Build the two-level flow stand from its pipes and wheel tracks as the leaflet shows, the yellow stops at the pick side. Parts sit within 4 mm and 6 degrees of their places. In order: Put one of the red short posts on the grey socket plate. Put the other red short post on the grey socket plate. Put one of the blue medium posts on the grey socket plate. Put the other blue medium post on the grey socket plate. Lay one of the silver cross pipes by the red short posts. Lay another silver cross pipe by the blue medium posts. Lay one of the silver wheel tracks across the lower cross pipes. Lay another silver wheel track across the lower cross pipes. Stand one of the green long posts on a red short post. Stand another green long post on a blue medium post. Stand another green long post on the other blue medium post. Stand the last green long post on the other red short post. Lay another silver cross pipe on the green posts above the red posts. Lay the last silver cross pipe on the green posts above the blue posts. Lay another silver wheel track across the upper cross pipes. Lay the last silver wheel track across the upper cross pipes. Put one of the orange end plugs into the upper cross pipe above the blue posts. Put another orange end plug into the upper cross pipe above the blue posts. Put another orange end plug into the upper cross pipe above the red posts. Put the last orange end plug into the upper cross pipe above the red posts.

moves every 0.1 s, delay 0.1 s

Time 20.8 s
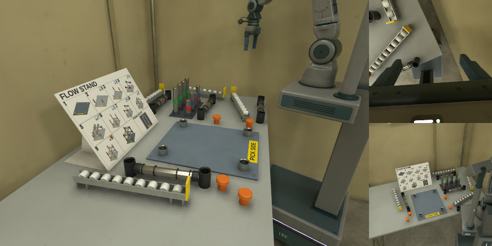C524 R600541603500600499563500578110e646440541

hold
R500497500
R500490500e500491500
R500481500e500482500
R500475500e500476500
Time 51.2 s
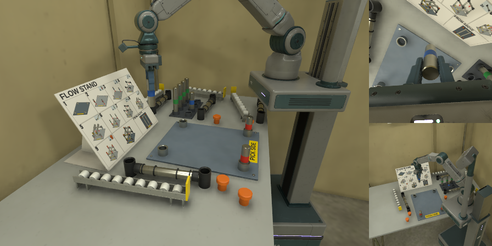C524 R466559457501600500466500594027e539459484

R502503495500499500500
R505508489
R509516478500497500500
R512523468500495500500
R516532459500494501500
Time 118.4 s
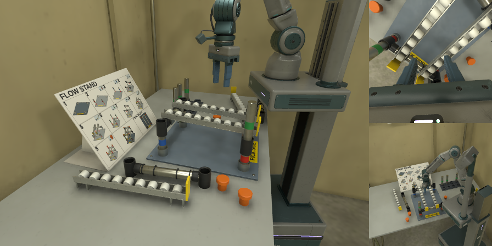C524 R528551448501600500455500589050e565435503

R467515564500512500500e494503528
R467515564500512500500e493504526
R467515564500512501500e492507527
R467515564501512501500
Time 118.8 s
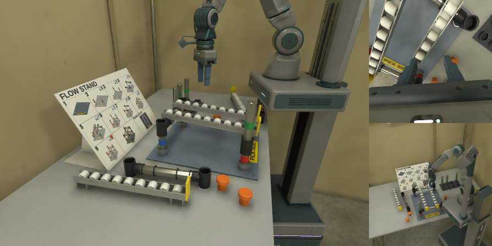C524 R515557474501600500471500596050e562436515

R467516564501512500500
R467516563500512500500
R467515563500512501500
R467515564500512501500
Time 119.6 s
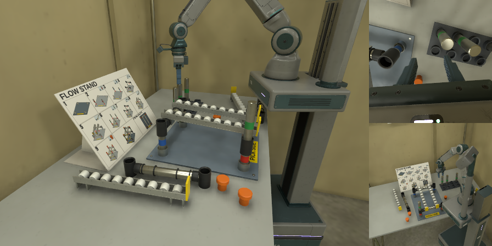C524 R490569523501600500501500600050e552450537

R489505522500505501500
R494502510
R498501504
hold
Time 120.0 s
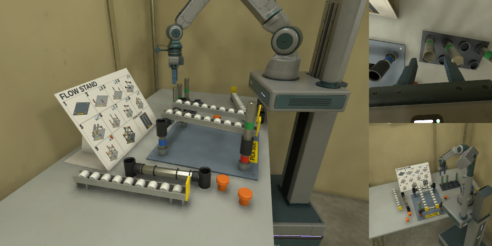C524 R487571529500600499506501600050e551452540

hold
hold
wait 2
R500500499
hold
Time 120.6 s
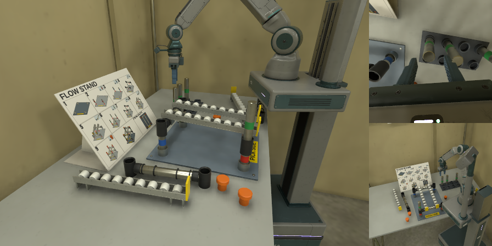C524 R487571529500600500506500600050e551452540

hold
hold
R501508499500500499500
R502517498
R501530498500499499500
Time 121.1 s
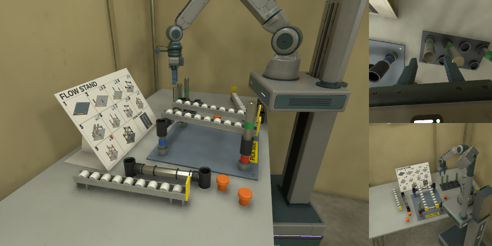C524 R487574528501600500506500600050e549454540

R501537499
R500534500
R500523499
R500511500
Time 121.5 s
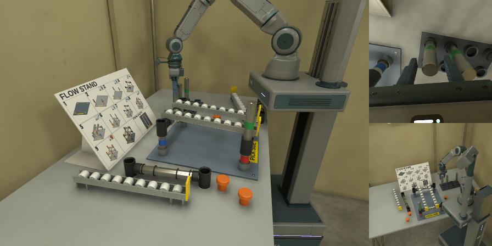C524 R487587528501600500505500600050e542460540

hold
hold
R500499500500500500460
R500499500500500500460
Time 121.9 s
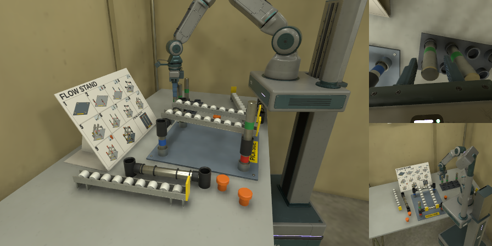C524 R488588528501600500505500600050e542461540

R500500500500500500460
R500500500500500500473
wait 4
R500493500
R500484499
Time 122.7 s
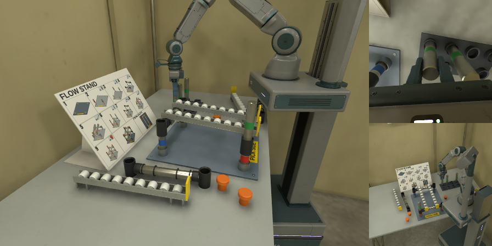C524 R488587528501600500505500600027e542460540

R500468498e516482501
R500454495e522476499
R499443485500499500500e525472492
R497441472500498500500e523472484
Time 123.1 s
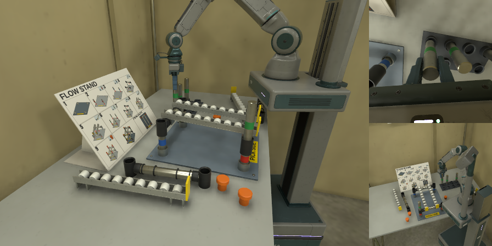C524 R488574527501600500505500600027e550452539

R496446458500497500500
R495454448500496500500
R494464440500495500500
R493471436500495500500
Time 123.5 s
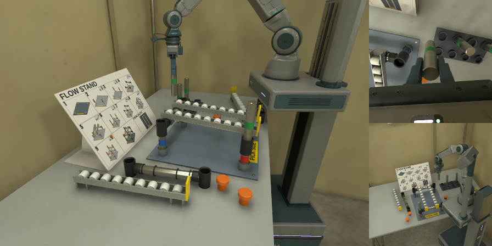C524 R486553509501600500500500600027e555444528

R493478433500495500500
R493482432499495500500e489504474
R494485431499495500500e486507474
R494486432500495500500e485509471
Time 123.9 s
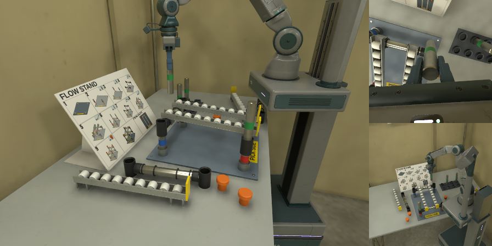C524 R483544483501600500493500600027e551445517

R494487431500495500500e484511467
R493489430500495501500e483514465
R493492430500495501500e482518464
R494496432500495501500
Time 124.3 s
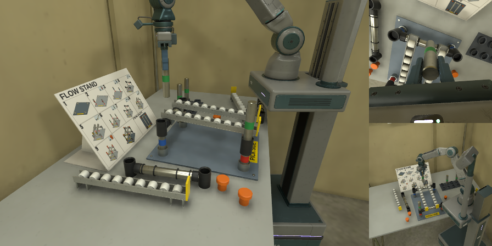C524 R480540455501600500486500599027e544450503

R495504439499495500500
R495511449499496500500
R496515468500497500500
R498514484
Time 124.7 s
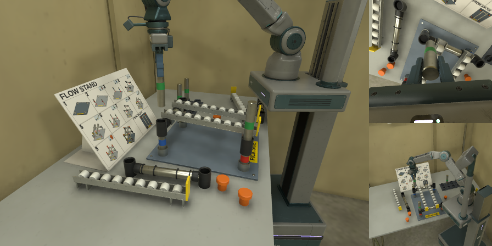C524 R477542432501600500480500598027e537460490

R500509496
hold
hold
hold
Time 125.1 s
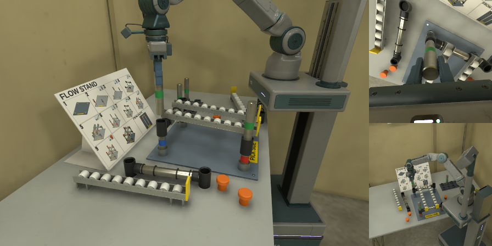C524 R477545430501600500479500598027e537461489

hold
hold
hold
R500499501
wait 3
R501506501
R502513501
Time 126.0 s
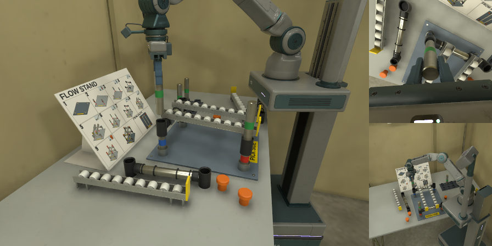C524 R477545430501600500479500598027e537461489

R502518501500500499500
R501519500
R501521500
R500522500
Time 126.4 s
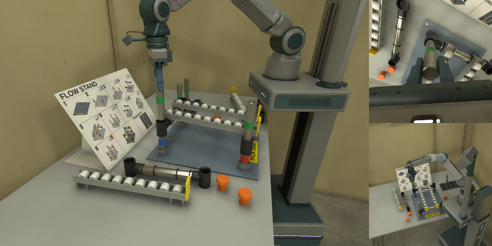C524 R478552430501600501479500598027e535463488

R500518500
R500512501
R501506501
hold
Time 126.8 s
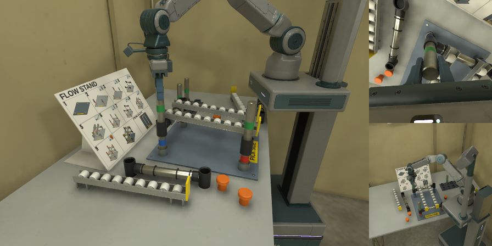C524 R478558430501600500479500598027e534465488

hold
R500504501500500500523
hold
hold
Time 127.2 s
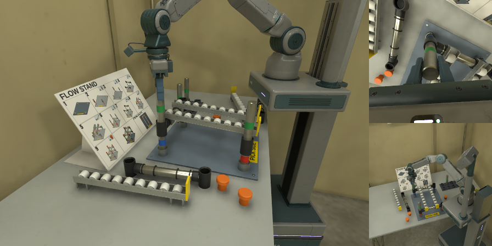C524 R478559430501600500479500598050e534465488

hold
R500498500
R500492500
R500484500
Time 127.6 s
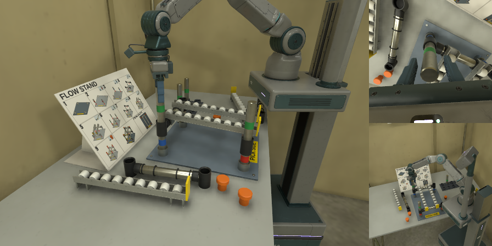C524 R478559430501600500479500598050e534465488

R500472500
R501463502e507488506
R501464512500501500500
R503474527500503500500
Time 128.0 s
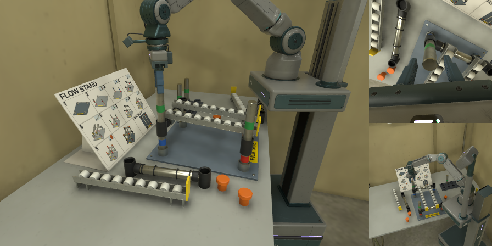C524 R478547430501600500479500598050e537460491

R505488545500506500500
R507499558500508499500
R508508567500509499500
R508514569500509500500
